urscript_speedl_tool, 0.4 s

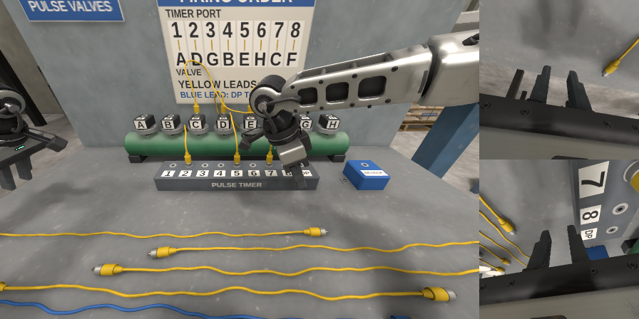R 142 258 319, 42 91 0, -1 0 100, 26. L -532 259 316, -42 91 0, 0 0 -100, 26. Base. Head 0 32. Camera 327, 0 54 84, 100 0 0

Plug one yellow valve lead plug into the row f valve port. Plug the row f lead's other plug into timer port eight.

speedl(in_tool([0.000, 0.000, 0.000, 0.00, 0.00, 0.00]), a=5) # right
rq_move(194) # right
speedl(in_tool([0.000, 0.000, 0.000, -0.02, 0.00, 0.01]), a=5) # left
rq_move(194) # left
set_base([-0.168, 0.000, 0.000])
set_head([0.00, 0.00])
